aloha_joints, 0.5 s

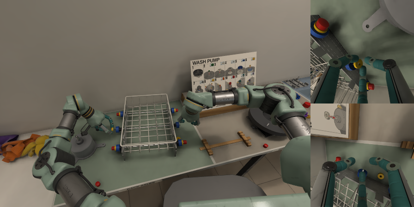R joints 94 14 -98 99 -143 104 72, 549 -22 956, 38 -10 -92, -88 27 -39, 40, tips 0 -28 147, 24 14 147, -24 14 147. L joints 65 54 -55 61 -122 115 57, 546 414 909, 0 -44 -90, -2 90 -44, 19, tips 0 15 145, 18 -8 146, -16 -7 145. Torso joints 368. Base. Camera 42 176 1571, 72 -3 -69, -6 -100 -2
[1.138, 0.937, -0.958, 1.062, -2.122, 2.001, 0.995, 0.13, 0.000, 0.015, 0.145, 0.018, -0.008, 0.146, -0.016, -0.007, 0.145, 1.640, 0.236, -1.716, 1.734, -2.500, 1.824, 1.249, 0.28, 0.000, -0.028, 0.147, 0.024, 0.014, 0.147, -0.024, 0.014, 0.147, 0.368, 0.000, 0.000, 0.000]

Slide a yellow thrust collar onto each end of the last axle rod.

[1.140, 0.935, -0.959, 1.056, -2.123, 2.002, 0.990, 0.03, 0.000, 0.016, 0.145, 0.012, -0.007, 0.144, -0.011, -0.006, 0.143, 1.553, 0.551, -1.765, 2.022, -2.500, 1.119, 0.559, 0.28, 0.000, -0.028, 0.147, 0.024, 0.014, 0.147, -0.024, 0.014, 0.147, 0.368, 0.000, 0.000, 0.000]
